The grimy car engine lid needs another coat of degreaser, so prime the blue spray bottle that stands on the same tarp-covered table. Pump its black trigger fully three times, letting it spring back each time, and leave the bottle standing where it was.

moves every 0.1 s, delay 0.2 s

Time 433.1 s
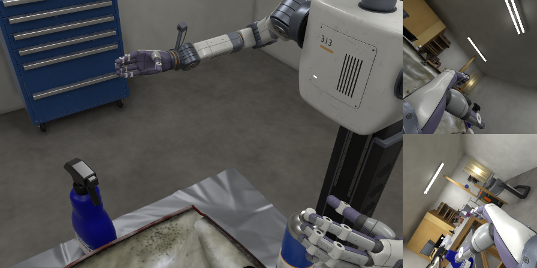C538 R458628484486483403401494516096t515488623i521606624m504606625r487607622l472604602e557640571 L548611337424484563552543574096t515512623i521394624m504394625r487393622l472396602e672645350

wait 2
Ri501500500r500489501l500498501
Ri502500500m501500500r500458494l502476507
Ri502500500m502500500r502437467l506446496
Rm502500500r503450447l507439468
Rr502477457l505461455
Rl501490465
Rl500501484
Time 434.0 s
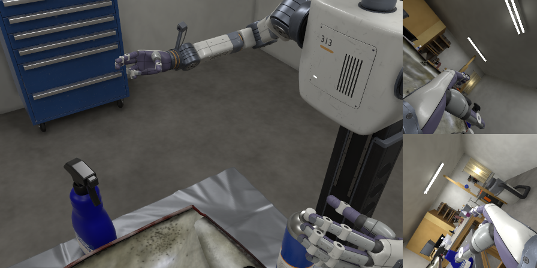C538 R458628484486483403401494516096t515488623i523606624m506606625r490540580l478541586e557640571 L548611337424484563552543574096t515512623i521394624m504394625r487393622l472396602e672645350

Rt500501500i501499500m500499500r500501495
R500500500501501508500t500511501i500492501m500489500l501500497
R500500500503503520500i500492501
R500500500505506533500t500507501i500493501m500495500
R500500500506508544500i500498500m500499500
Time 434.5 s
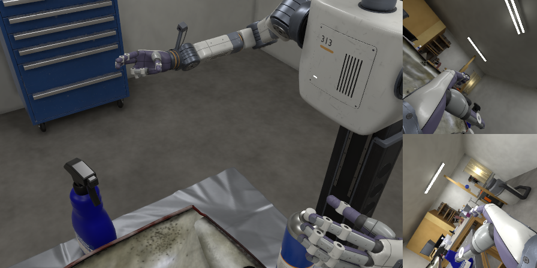C538 R458628484486483403402487516091t515494624i523600625m506600625r490540567l479539560e557645568 L548611337424484563552543574096t515512623i521394624m504394625r487393622l472396602e672645350

R500501500507509550500i500498500m500499500
R500501499507510553500
R500501499508510553500
R500500499508509553500
R500500500508509553500
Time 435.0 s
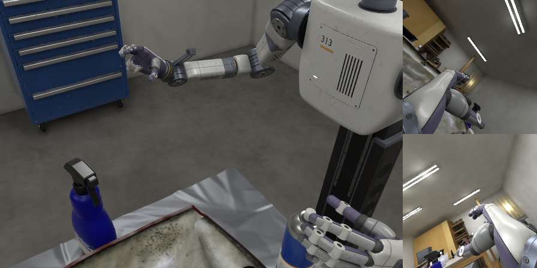C538 R458628484485483403445420523083t515498625i523595625m506596625r490540566l479539560e551665547 L548611337424484563552543574096t515512623i521394624m504394625r487393622l472396602e672644350

R500500500508509554500e455503472
R500500500507508550500
R500499500506507543500
R501498493507506532500
R502498482507505520500
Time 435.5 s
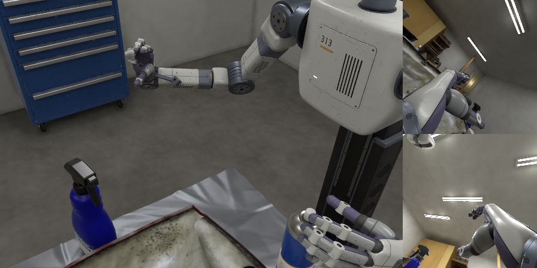C538 R457628483485482403531406512083t515498625i523595625m506596625r490540566l479539560e531666535 L548611337424484563552543574096t515512623i521394624m504394625r487393622l472396602e672645350

R503497467509506513500
R503495455510508512500
R503495449512509513500
R503495448512509513500e495502491
R504496448512509513500e494502490
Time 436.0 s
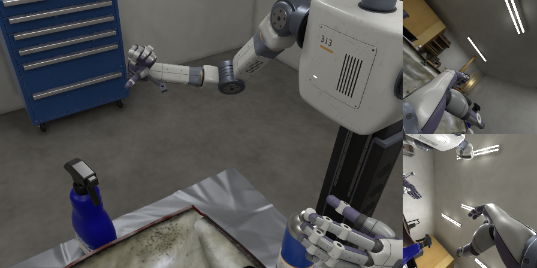C538 R458627469478491403561421494083t515498625i523595625m506596625r490540566l479539560e527665533 L548611337424484563552543574096t515512623i521394624m504394625r487393622l472396602e672645350

R504496447512510513500e493500490
R504496446512510513500e491498492
R504495447512510513500e488496492
R504496447512510514500e485495491
R504496447512510514500e483493491
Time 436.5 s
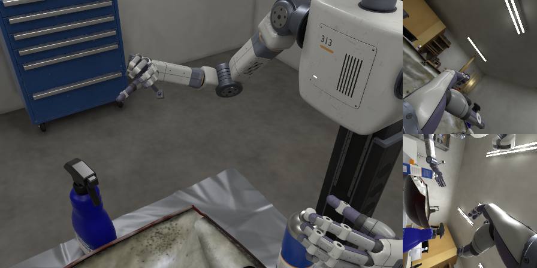C538 R459626443464505407574440468083t515498625i523595625m506596625r490540566l479539560e523665528 L548611337424484563552544574096t515512623i521394624m504394625r487393622l472396602e672645350

R504496446512510513500e480490489
R504496447512510513500e477487488
R504496447512509513500e474485485
R504496446512509513500e471483481
R504496446512510513500e472483474
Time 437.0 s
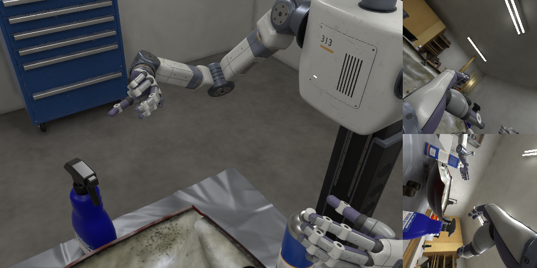C538 R460624416446513417577468445083t515498625i523595625m506596625r490540566l479539560e512660522 L548611337424484563552543574096t515512623i521394624m504394625r487393622l472396602e672644350

R504497446512510514500e475486466
R504497452510508512500
R503497460508507510500
R502498475505505506500
R501499489
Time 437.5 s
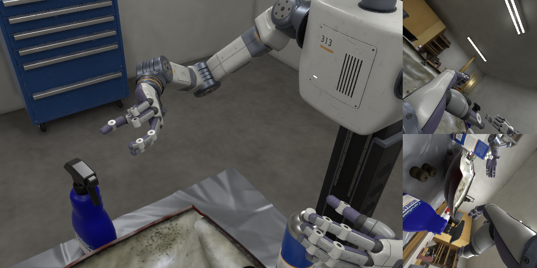C538 R461623392431514429572498430083t515498625i523595625m506596625r490540566l479539560e501654506 L548611337424484563552543574096t515512623i521394624m504394625r487393622l472396602e672645350

hold
hold
R500500500
R500502497
R496509489
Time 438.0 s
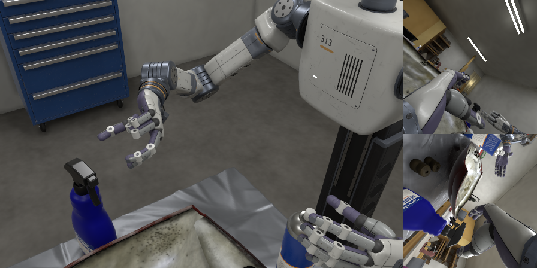C538 R461622387429513431569503428083t515498625i523595625m506596625r490540566l479539560e501654503 L548611337424484563552544574096t515512623i521394624m504394625r487393622l472396602e672645350

R491516481501499500500
R484520475
R479519472500499500500
R479516475
R481512480
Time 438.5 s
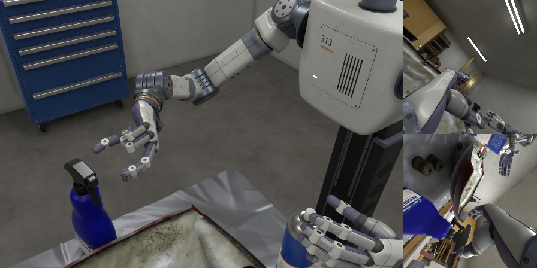C538 R457629379429514431570503429083t515498625i523595625m506596625r490540566l479539560e501653496 L548611337424484563552543574096t515512623i521394624m504394625r487393622l472396602e672645350

R485509486
R489506490
R495503495
hold
hold
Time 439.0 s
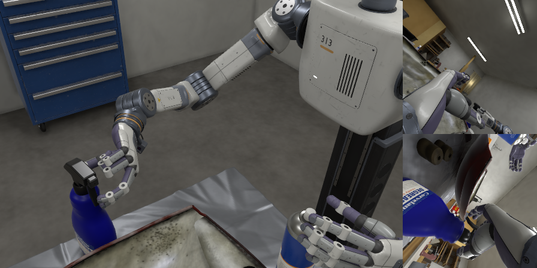C538 R449634371429514430570503429083t515498625i523595625m506596625r490540566l479539560e500652489 L548611337424484563552543574096t515512623i521394624m504394625r487393622l472396602e672645350

Ri500499500m500499500
Rt500511500i500488500m500488500
hold
Rt500510500i500489500m500488500
Rt500509500i500504500m500488500
Rt500499500i500499500m501500500
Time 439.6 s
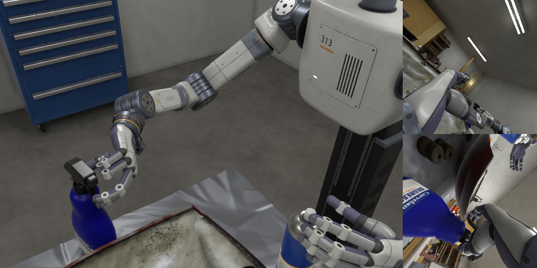C538 R449634371429514430570503429065t515507625i523588625m506584625r490540566l479539560e500652489 L548611337424484563552543574096t515512623i521394624m504394625r487393622l472396602e672645350

Rt500513500i500492500m500495499r500500498l500500498
Rt501526497i499484500m500487497r500500497l500500497
Rt502535494i499481499m500482496r500500497
Rm500483496r500500497l501501497
R500499500t504533492i499482497m499478494r500500497
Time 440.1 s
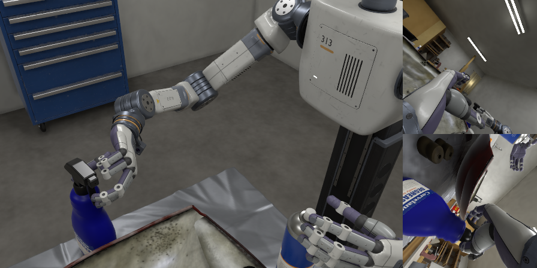C538 R448634371429514431570503429054t514513625i524583626m506582625r490540564l479539557e500652489 L548611337424484563552543574096t515512623i521394624m504394625r487393622l472396602e672645350

Rt505533491i498483497m499476493r500500497l501501498
Rt505533490i498483497m499476493r500500497l500500498
Ri498485497l500500498
Rm499478494r500501497l500500498
hold
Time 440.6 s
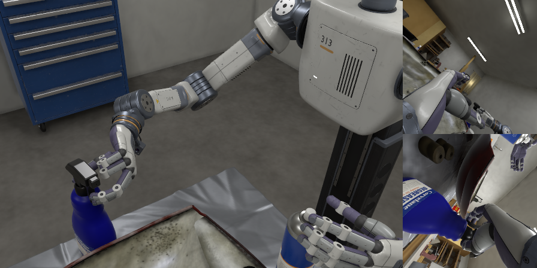C538 R448634371429514431570503429047t514516624i524577625m507578625r490540559l479540554e499651489 L548611337424484563552543574096t515512623i521394624m504394625r487393622l472396602e672645350

Rt505534491r500501498l500501498
hold
hold
R500500501t504532492i499486498m499480494r500501499
Rt502516497i500493499m500490498
